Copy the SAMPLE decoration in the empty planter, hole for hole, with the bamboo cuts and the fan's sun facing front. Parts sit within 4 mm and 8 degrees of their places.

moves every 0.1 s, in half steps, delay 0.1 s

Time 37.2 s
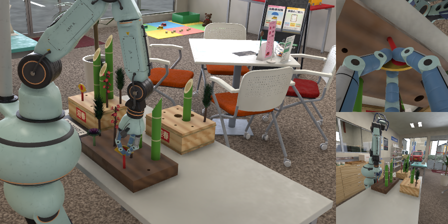C524 R470685588480598506432482571004t500492647i507504648m488507647e459540591

Rt500515492i483491487m519489488
Rt500515491i482490487m520488487
R500496500
R500482500
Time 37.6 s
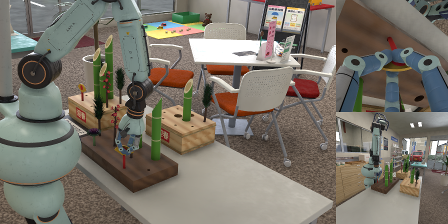C524 R470685588480598506432482571000t500494646i506503646m490506646e459540591

R500466500m518488488
R500458500
R500456500
R500452500
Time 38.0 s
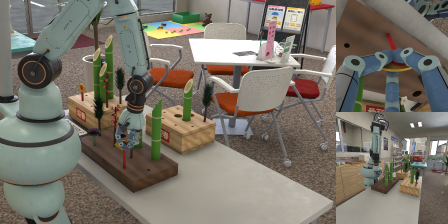C524 R470678588480598506432482571000t500494646i506503646m491506646e454536591

R500444500
R502426501
R503408505500502500500
R507394511500506500500
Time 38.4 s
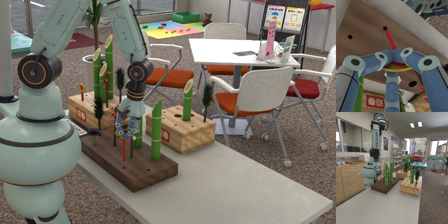C524 R470666588480598506431482571000t500494646i506503646m491506646e442528593

R510386513499510502500
R514382517500512503500
R518384523502512501500
R526388535502514501500
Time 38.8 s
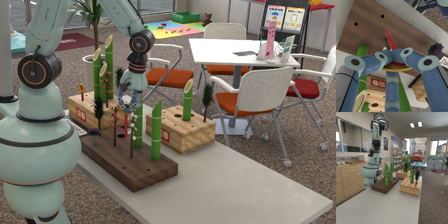C524 R472641591481598506436483575000t500494646i506503646m491506646e422520595

R534398549502518501500
R547416568502522501500
R557436584502524501500
R563462597502524501500
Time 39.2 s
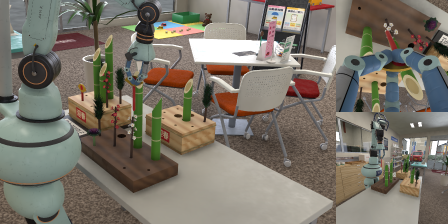C524 R479619601483598509446483583000t500494646i506503646m491506646e413518597

R563486602502524501500
R559510604502524501500
R552528609503522500500
R542548606503518500500
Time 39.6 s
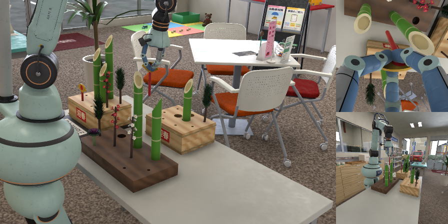C524 R492615622483598511462483591000t500494646i506503646m491506646e423521601

R532562602503516500500
R525574599504514498500
R518582593504512498500
R512586588501510498500
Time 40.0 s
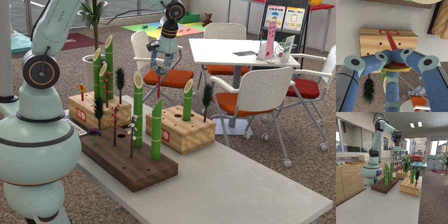C524 R499627644485598513473483595000t500494646i506503646m491506646e436527609

R509588586501510498500
R509582580501508498500
R509572570501508498500
R507560558
